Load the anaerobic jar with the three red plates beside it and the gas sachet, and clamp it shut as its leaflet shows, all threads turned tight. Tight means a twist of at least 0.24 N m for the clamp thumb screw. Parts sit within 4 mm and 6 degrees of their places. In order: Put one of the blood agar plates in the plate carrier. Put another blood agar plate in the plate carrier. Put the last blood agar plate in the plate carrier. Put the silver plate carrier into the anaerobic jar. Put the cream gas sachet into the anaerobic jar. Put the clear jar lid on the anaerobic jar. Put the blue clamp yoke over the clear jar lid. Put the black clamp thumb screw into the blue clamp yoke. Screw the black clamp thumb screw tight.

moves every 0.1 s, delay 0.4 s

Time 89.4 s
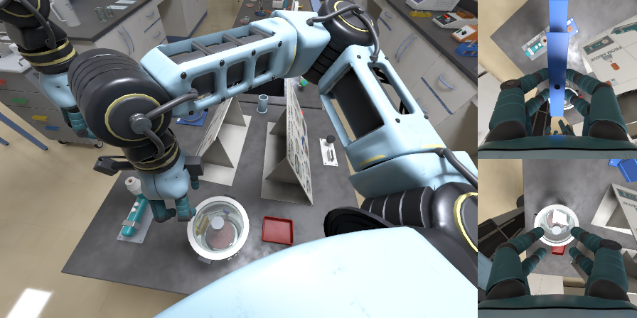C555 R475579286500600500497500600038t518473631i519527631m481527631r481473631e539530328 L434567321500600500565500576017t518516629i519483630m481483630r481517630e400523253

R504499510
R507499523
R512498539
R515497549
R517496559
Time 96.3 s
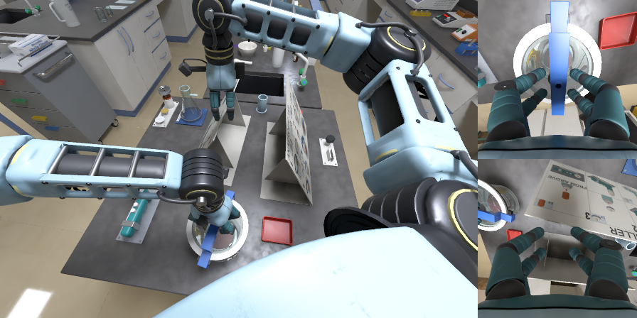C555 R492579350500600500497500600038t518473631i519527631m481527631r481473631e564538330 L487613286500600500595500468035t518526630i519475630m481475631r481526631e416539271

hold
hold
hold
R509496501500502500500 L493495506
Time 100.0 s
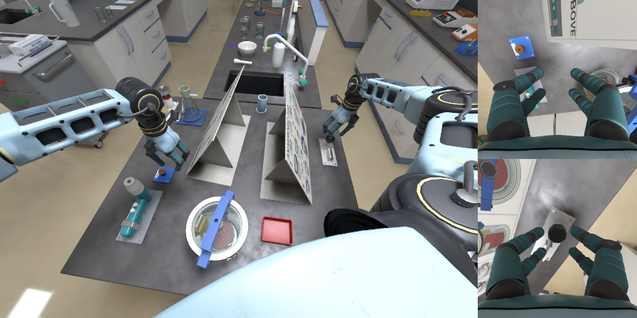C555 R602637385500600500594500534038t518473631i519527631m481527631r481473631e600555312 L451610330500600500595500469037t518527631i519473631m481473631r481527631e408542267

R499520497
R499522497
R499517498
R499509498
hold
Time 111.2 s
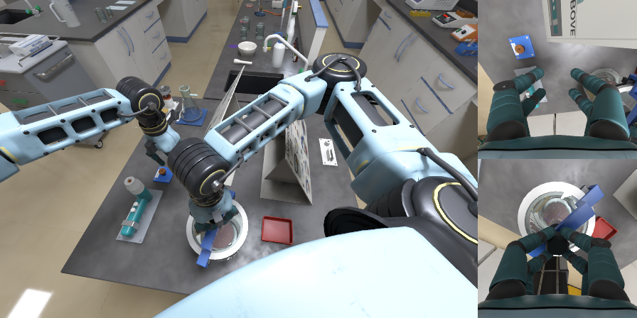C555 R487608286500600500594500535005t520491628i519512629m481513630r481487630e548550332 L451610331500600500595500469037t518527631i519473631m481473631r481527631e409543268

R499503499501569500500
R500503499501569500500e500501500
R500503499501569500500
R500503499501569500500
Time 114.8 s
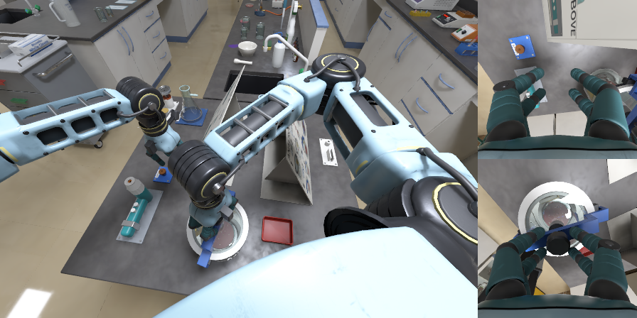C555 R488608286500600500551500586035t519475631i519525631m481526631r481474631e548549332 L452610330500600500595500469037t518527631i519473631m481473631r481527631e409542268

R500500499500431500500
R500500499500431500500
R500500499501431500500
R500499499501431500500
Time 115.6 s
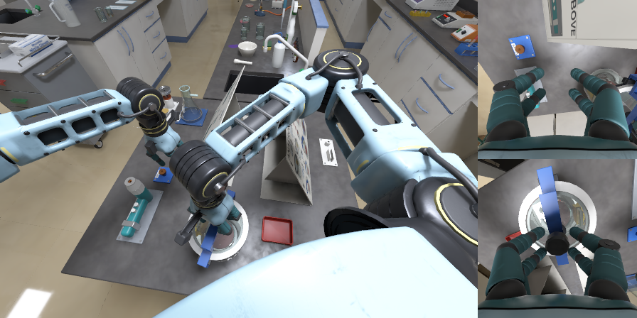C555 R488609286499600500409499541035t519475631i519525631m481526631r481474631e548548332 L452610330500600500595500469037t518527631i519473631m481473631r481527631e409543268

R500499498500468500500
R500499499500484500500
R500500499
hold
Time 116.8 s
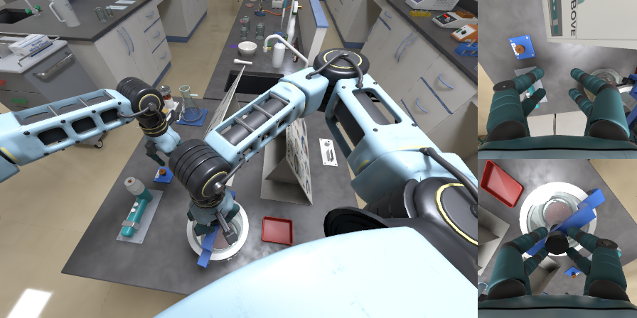C555 R488608286500600500414500448026t519479631i519521631m481522631r481478631e548548332 L452610330500600500595500469037t518527631i519473631m481473631r481527631e409543268

R500503498500531500500t500512495i500480492m500481492r500519492
R500503499501548500500t500515493i500476489m500476489r500524489e499501500
R500503499501560500500t500516492i500476487m500475487r500525487
R500503499500568500500t500517492i500474485m500473485r500528485
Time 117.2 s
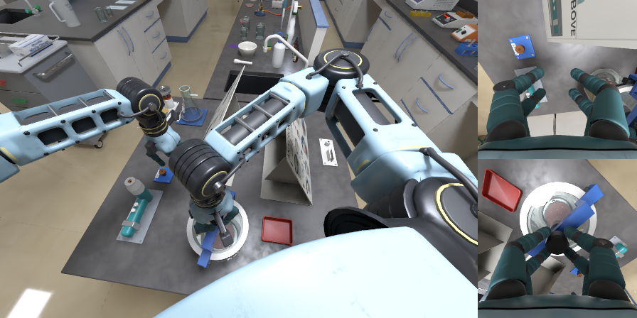C555 R488608286500600500409500458018t519484631i519518631m481518631r481482631e548548332 L451610330500600500595500469037t518527631i519473631m481473631r481527631e409543268

R500502499500571500500t499519491i500471483m500469482r500531482
R500502499500572500500t499520489i500468479m500466478r500535478
R500502499500572501500t499520488i500467477m500465476r500536476e501502500
R501502499500572501500r500536477
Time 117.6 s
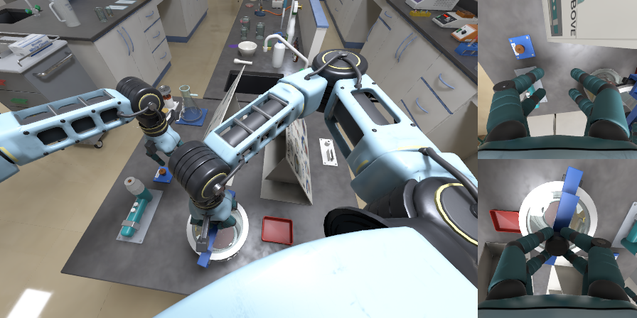C555 R488609286500600501401500515008t519488629i519512629m481514629r481485629e548548332 L452610330500600500595500469037t518527631i519473631m481473631r481527631e409542268

R501502499500572501500t499519489m500466477
R500502498500572501500
R500502498500571501500
R500502498500571501500
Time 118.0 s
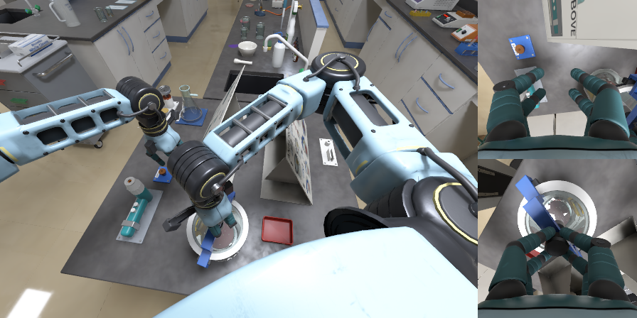C555 R488609286500600500449500586005t520490628i519511629m481513629r481486629e547549332 L451610330500600500595500469037t518527631i519473631m481473631r481527631e409542268

R500501498500572500500
R500502498500572500500e501503500
R499502498501572500500
R499502498501572501500
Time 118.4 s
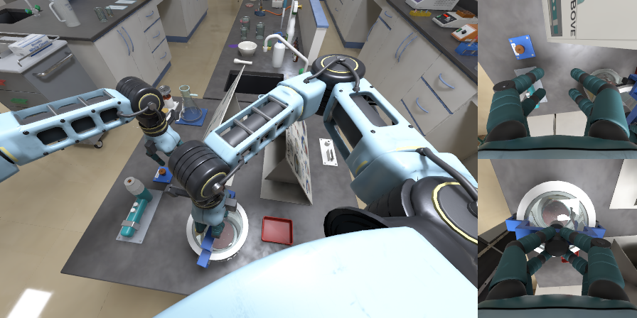C555 R488609286500600500533500594004t520490628i519511629m481513629r481486629e548550332 L451610330500600500595500469037t518527631i519473631m481473631r481527631e409542267

R499501498501572501500
R499502498501572501500
R499502498501572500500
R500502499501571500500e500502500
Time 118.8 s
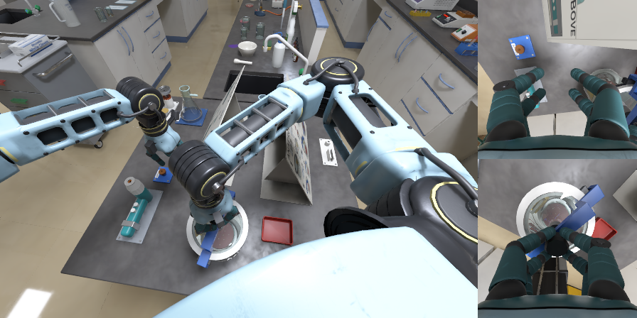C555 R488609286501600500589499545004t520490628i519511629m481513629r481486629e548551332 L451610330500600500595500469037t518527631i519473631m481473631r481527631e409542268

R500502499500571500500
R500502499500572500500
R500502499500572500500
R500501499501572499500
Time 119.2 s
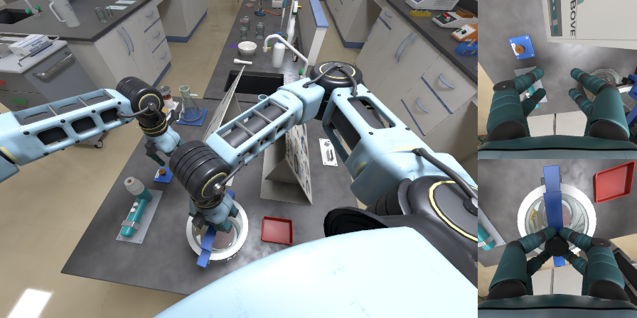C555 R487609286500600500587500450004t520490628i519511629m481512629r481486629e548553332 L451610330500600500595500469037t518527631i519473631m481473631r481527631e409543268

R500501499501570499500
R500501500500563500500
R501500500500553500500
R501500500500534500500
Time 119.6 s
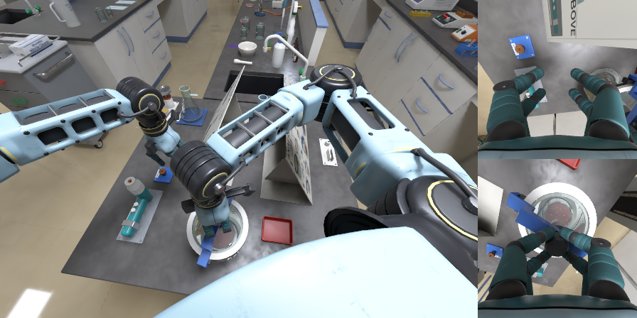C555 R488609286499600500517500402004t520490628i519511628m481513629r481486629e549554332 L451610330500600500595500469037t518527631i519473631m481473631r481527631e409543268

R501500499
hold
hold
hold
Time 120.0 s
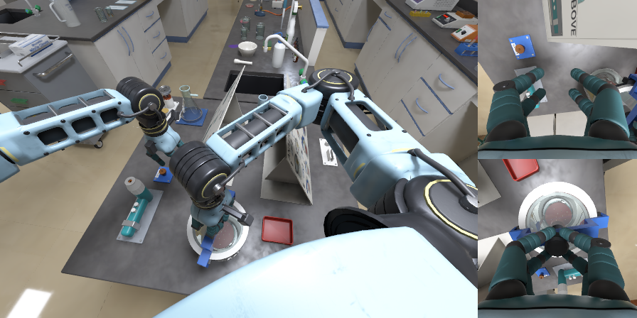C555 R488609286500600500452500412004t520490628i519511628m481513629r481486629e548556332 L452610330500600500595500469037t518527631i519473631m481473631r481527631e409543268

R501499499500498500500t499516491i500471481m500469480r500533480e500496500
R502497499499495500500t499504498i500486493m500484492r500517492
R502497499499490500500t499490502i500506501m500505500r500497500
R501498500500482500500t499485503i500514502m500512502r500490501
R500498500500465500500t499484503i500515502m500513502r500489502
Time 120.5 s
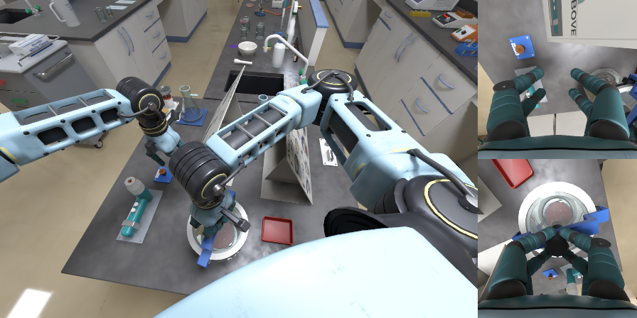C555 R488609286500600500440500420004t520490628i519511628m481513629r481486629e548557332 L452610330500600500595500469037t518527631i519473631m481473631r481527631e409543268

R500499499500448500500t499490502i500514502m500512502r500490502
R500500498500437500500t499497501i500505501m500505501r500496501
R501500499500432500500t499501500i500500501m500501500
R501500499500431500500i500498500m500498500r500501500
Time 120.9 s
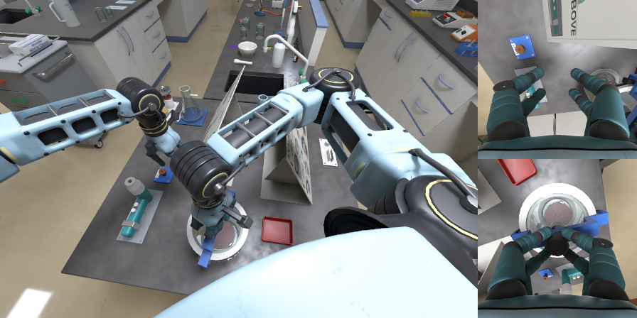C555 R488609286500600500450500414018t520482629i519516630m481517630r481482630e549556332 L452610330500600500595500469037t518527631i519473631m481473631r481527631e409543268

R501499499500431500500
R500499499501431500500m500499500
R500500498501431500500
R500500498500431500500e500494501
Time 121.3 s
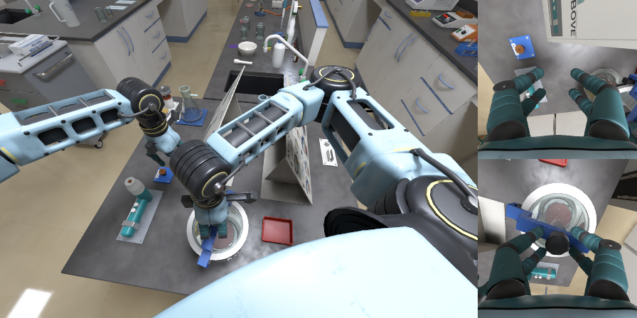C555 R488609286500600500517500401037t519474631i519527631m481527631r481474631e549555332 L452610330500600500595500469037t518527631i519473631m481473631r481527631e409543268

R500500499500431500500
R500499499500431500500
R500499499500431500500
R500499499500431500500
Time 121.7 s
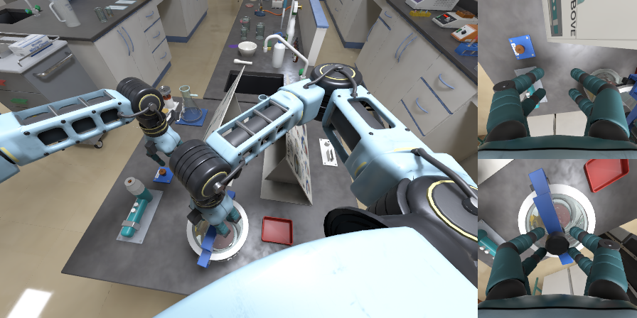C555 R488609286500600500585500447035t518474631i519526631m481525631r481474631e548554332 L451610330500600500595500469037t518527631i519473631m481473631r481527631e409543268

R500500499500431500500
R501500499500431500500
R501500498500431500500e502494501
R501500499500431500500
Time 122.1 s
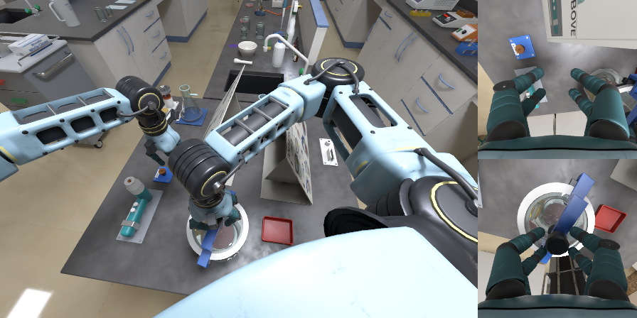C555 R488608286500600500596500529035t518474631i519526631m481525631r481474631e548551332 L452610330500600500595500469037t518527631i519473631m481473631r481527631e409542268

R500500499499431500500
R500499499499431500500
R500499499500431500500
R500499499500431500500
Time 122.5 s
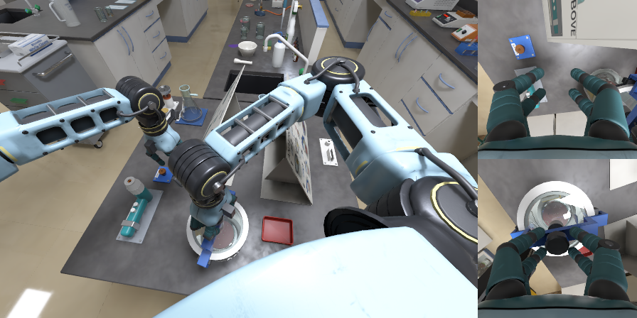C555 R488608286500600500542500591035t518474631i519526631m481525631r481474631e548550332 L452610330500600500595500469037t518527631i519473631m481473631r481527631e409542268

R500500499500431500500
R500500499500431500500
R500500499500431500500
R500500499500431500500
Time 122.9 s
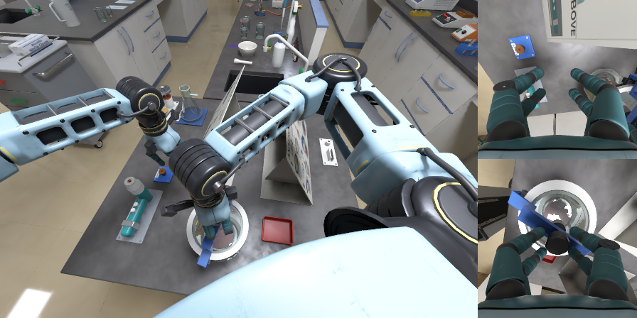C555 R488608286500600500460500592035t518474631i519526631m481525631r481474631e548549332 L452610330500600500595500469037t518527631i519473631m481473631r481527631e409542268

R500500498500433500500e500495500
R500500498500440500500
R500499498500450500500
R500499499500468500500
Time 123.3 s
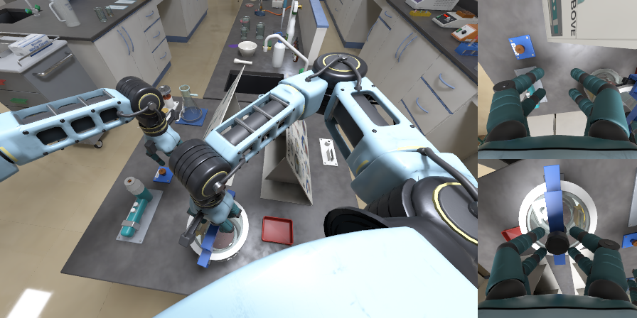C555 R488608286500600500405500530035t518474631i519526631m481525631r481474631e548549332 L452610330500600500595500469037t518527631i519473631m481473631r481527631e409542268

R500499499500484500500
hold
hold
hold
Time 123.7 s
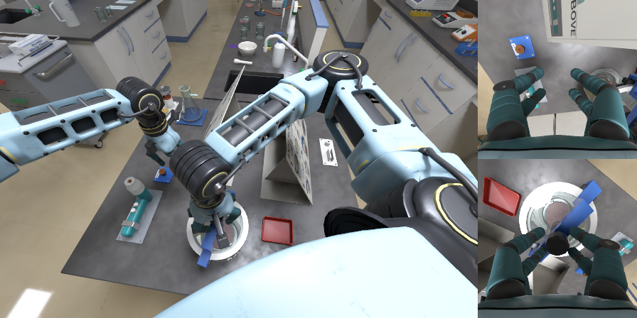C555 R488609286500600500410500457035t518474631i519526631m481525631r481474631e548548332 L451610330500600500595500469037t518527631i519473631m481473631r481527631e409543268

R501499499501503500500t500506500i500494500m500494500r500507500
R500499499501505500500t500504500i500495499m500496499r500505499
R500499499500506500500t500512497i500481494m500481494r500519494
R500499499500507500500t500505500i500495500m500495500r500505500
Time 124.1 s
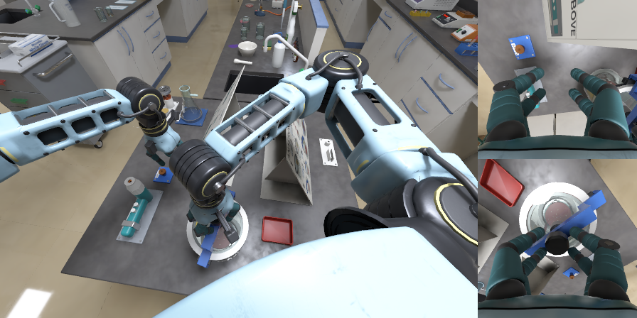C555 R488608286500600500416500445035t518474631i519526631m481525631r481474631e548548332 L452610330500600500595500469037t518527631i519473631m481473631r481527631e409543268

R500500499500508500500t500504501i500498501m500498501r500503501
R500500499500510500500t500504499i500493498m500493498r500508498
R500502499500519500500t500516493i500476488m500475488r500524488
R500503499500531500500t500524486i500464476m500463476r500535476
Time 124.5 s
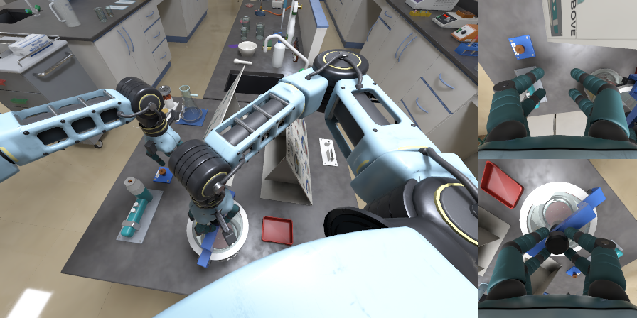C555 R488608286500600500414500450017t518483630i519516629m481515629r481485629e548548332 L452610330500600500595500469037t518527631i519473631m481473631r481527631e409543268

R500504499500548500500t500524486i500465476m500465476r500535476
R500504499500561500500i500466477m500467477
R500503499500568500500t499521488r500533477
R500503499500571500500i500467478
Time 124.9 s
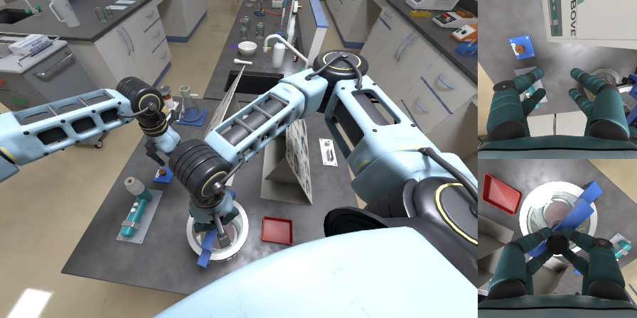C555 R488609286500600500406500465012t519485630i519514629m481513629r481487629e548548332 L451610330500600500595500469037t518527631i519473631m481473631r481527631e409543268

R500503499500572500500m500468478
R500503499500572500500e499502499
R500503499500572500500
R500503499500572500500
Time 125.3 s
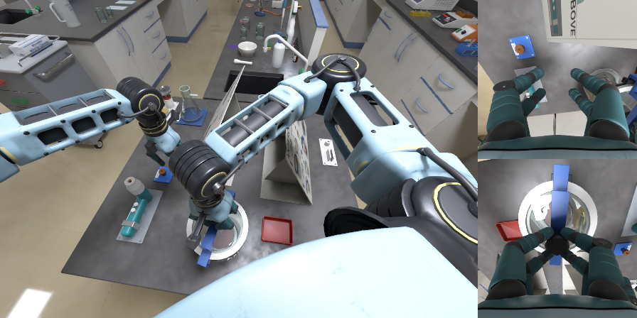C555 R487609286500600500407500536009t519487628i519512629m481512629r481488629e548550332 L451610330500600500595500469037t518527631i519473631m481473631r481527631e409543268

R500503499500572500500
R499503499500572501500
R499503499501572501500
R499503499501572501500
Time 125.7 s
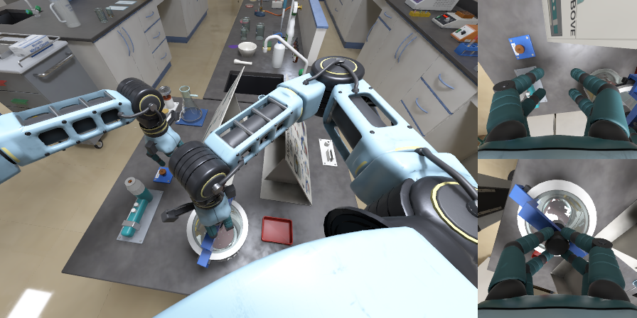C555 R488610286501600500468500595009t519487628i519513629m481512629r481488629e548551332 L451611330500600500595500469037t518527631i519473631m481473631r481527631e409543268

R500503499500572500500e501505500
R500503499500572500500
R500503499500572500500
R500503499501572500500
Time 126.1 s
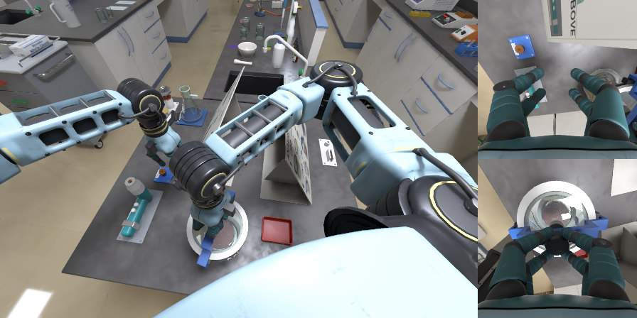C555 R487610286500600500552500585009t519487628i519513629m481512629r481488629e548553332 L451611330500600500595500469037t518527631i519473631m481473631r481527631e409543268

R500503500501572500500
R500503500501572500500
R500503500501572500500e501505500
R500503500501572500500
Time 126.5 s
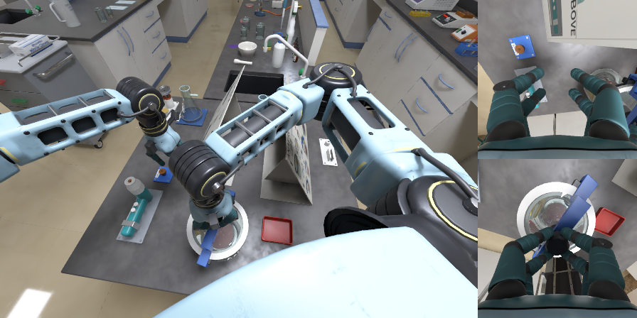C555 R488609286501600500599500514009t519488628i519513629m481512629r481488629e548553332 L451610330500600500595500469037t518527631i519473631m481473631r481527631e409543268

R500503500501572500500
R500503500500572500500
R500503499500572500500
R500503499501571500500e500506500
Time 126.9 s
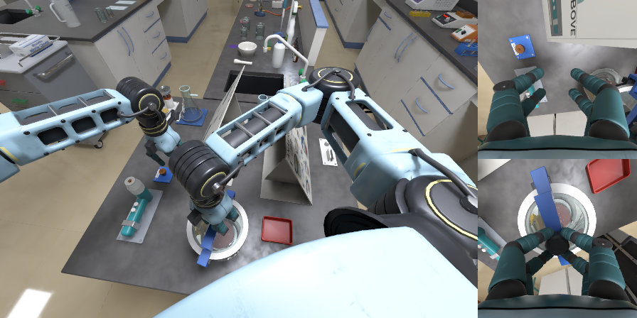C555 R488609286500600500574500433009t519488628i519513629m481512629r481488629e548556332 L451610331500600500595500469037t518527631i519473631m481473631r481527631e409543268

R500502499501564500500
R500502499500553500500
R501502499500534500500
hold
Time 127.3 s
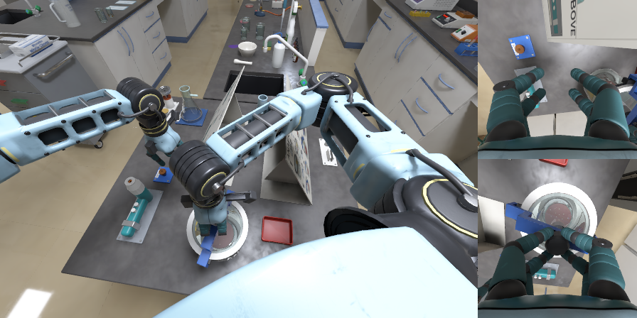C555 R487609286500600500496500400009t519488628i519513629m481512629r481488629e548558332 L451610330500600500595500469037t518527631i519473631m481473631r481527631e409543268

hold
hold
hold
R501500499500498499500t499518491i500470481m500471481r500530481
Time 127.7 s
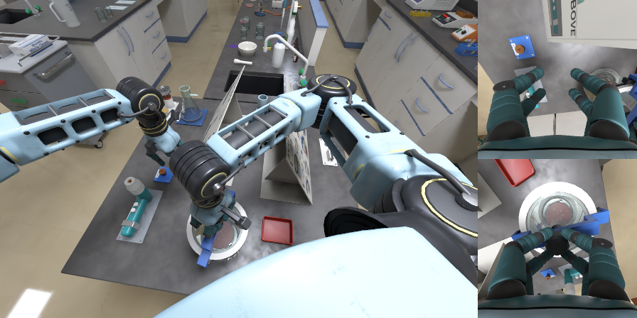C555 R488609286500600500441500419009t519488628i519513629m481512629r481488629e548559331 L451610330500600500595500469037t518527631i519473631m481473631r481527631e409543268

R501499499500495499500t499507497i500485493m500486493r500515493
R501499499500489499500t499493502i500505501m500506501r500495501
R501499499500482500500t499488502i500512502m500513502r500487502
R501499499500465500500t499487502i500513502m500514502r500486502
R501500499500448500500i500512502m500513502r500488502
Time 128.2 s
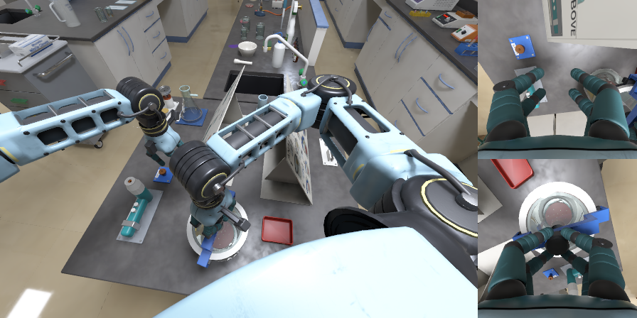C555 R488609286500600500441500420009t519487628i519513629m481512629r481488629e549559331 L451610330500600500595500469037t518527631i519473631m481473631r481527631e409543268

R500500499500436500500t500498501i500505501m500505501r500496501
R500500499500432500500i500501500m500500501
R500499499500431500500i500499500m500498500r500501500e499492500
R500499499500431500500
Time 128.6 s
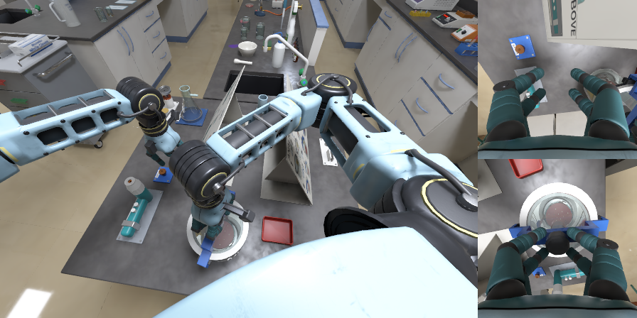C555 R488609286500600500466500406032t518475631i519524631m481524630r481476631e548558331 L451610330500600500595500469037t518527631i519473631m481473631r481527631e409543268

R500499499500431500500i500499500
R500500498500431500500
R500500498500431500500
R501500498500431500500
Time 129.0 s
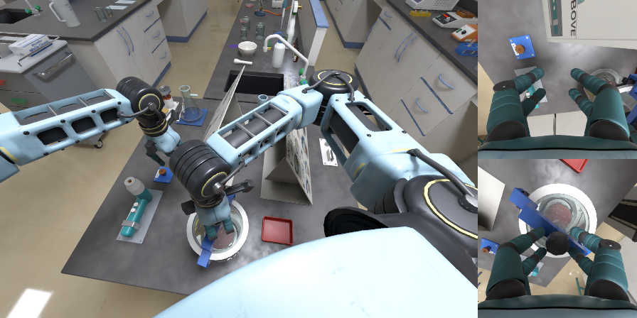C555 R488609286500600500546500411036t518474631i519526631m481526631r481474631e549557332 L452610330500600500595500469037t518527631i519473631m481473631r481527631e409542268

R501500499500431500500
R501500499500431500500
R500499499500431500500
R500499499500431500500
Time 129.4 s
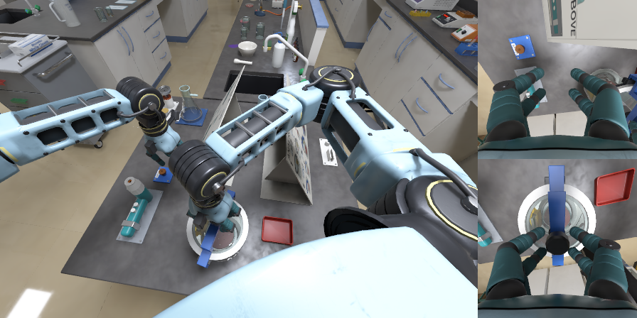C555 R488609286500600500597500476035t518475631i519526631m481525631r481474631e548555332 L451610330500600500595500469037t518527631i519473631m481473631r481527631e409542268

R500499499500431500500
R500500499500431500500e500495500
R500500499500431500500
R500500499499432500500
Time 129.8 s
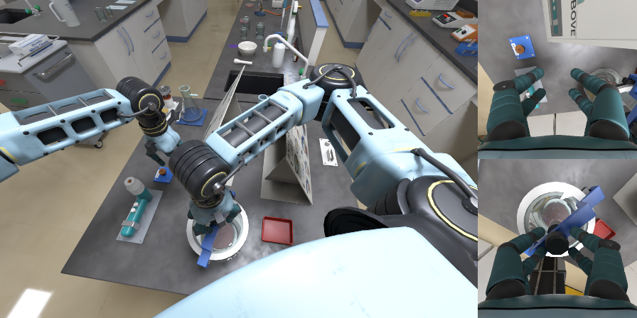C555 R488609286500600500582500557035t518475631i519526631m481525631r481474631e548554332 L451610330500600500595500469037t518527631i519473631m481473631r481527631e409542268

R501500499499432500500
R501500499500431500500
R500499499500431500500
R500499499500431500500
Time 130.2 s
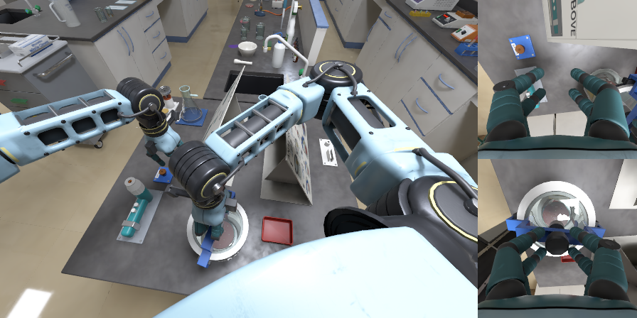C555 R488609286500600500512500599035t518475631i519526631m481525631r481474631e548553332 L452611330500600500595500469037t518527631i519473631m481473631r481527631e409543268

R500499499500431500500
R500500498500431500500
R500500498500431500500
R500500499500432499500
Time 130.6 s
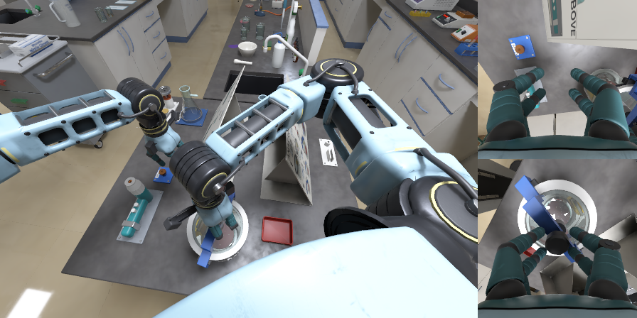C555 R488609286500600500434500575035t518475631i519526631m481525631r481474631e548552332 L451611330500600500595500469037t518527631i519473631m481473631r481527631e409543268

R500500499500439499500
R500500499500450499500
R500500498499468500500
hold
